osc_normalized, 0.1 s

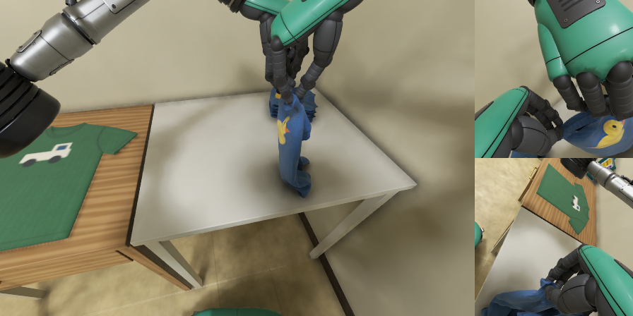R 444 -90 274, 11 -17 -98, 8 98 -16, 0, tips 15 43 123, 21 56 126, 4 54 125, -13 50 122, -27 52 109. L 547 -95 263, -5 -23 -97, -3 97 -23, 0, tips 17 -43 123, 21 -58 126, 4 -53 124, -13 -49 122, -27 -51 110. Base. Head 0 34. Camera 186 0 407, 68 0 -74, 0 -100 0

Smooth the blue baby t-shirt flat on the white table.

[0.002, 0.049, -0.041, -0.012, 0.000, -0.001, 1.00, 0.000, 0.000, 0.000, 0.000, 0.000, 0.000, 0.000, 0.000, 0.000, 0.000, 0.000, 0.000, 0.000, 0.000, 0.000, 0.001, 0.044, -0.041, -0.013, -0.001, -0.006, 1.00, 0.000, 0.000, 0.000, 0.000, 0.000, 0.000, 0.000, 0.000, 0.000, 0.000, 0.000, 0.000, 0.000, 0.000, 0.000, 0.000, 0.000, 0.000, 0.000, 0.000]
